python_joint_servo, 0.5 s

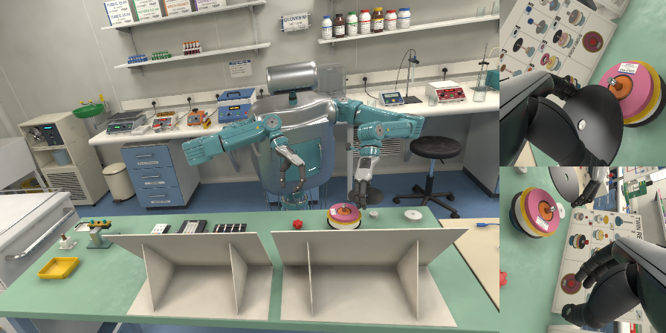R joints 111 49 -80 135 62 -89 37, 475 -173 192, 29 -37 -88, 78 62 0, 36, tips 15 21 124, 21 72 125, 4 72 125. L joints 92 33 -73 107 64 -73 25, 551 67 124, 10 8 -99, -70 71 -1, 96, tips 16 14 122, 21 -112 121, 4 -109 123. Torso joints 226. Base. Camera 1305 -445 715, -88 15 -44, 24 96 -14
right.servo_j([1.932, 0.858, -1.398, 2.361, 1.081, -1.554, 0.643])
right.gripper.move(0.036)
right.move_thumb(0.015, 0.021, 0.124)
right.move_index(0.021, 0.072, 0.125)
right.move_middle(0.004, 0.072, 0.125)
left.servo_j([1.609, 0.583, -1.266, 1.862, 1.111, -1.266, 0.429])
left.gripper.move(0.096)
left.move_thumb(0.016, 0.014, 0.122)
left.move_index(0.021, -0.112, 0.121)
left.move_middle(0.004, -0.109, 0.123)
torso.move(0.226)
base.move(0.000, 0.000, 0.000)

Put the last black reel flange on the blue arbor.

right.servo_j([1.935, 0.856, -1.396, 2.361, 1.084, -1.556, 0.644])
right.move_thumb(0.015, 0.022, 0.124)
left.servo_j([1.636, 0.397, -1.314, 1.797, 1.072, -1.275, 0.506])
left.gripper.move(0.094)
left.move_thumb(0.015, 0.004, 0.124)
left.move_index(0.020, -0.100, 0.125)
left.move_middle(0.004, -0.107, 0.123)
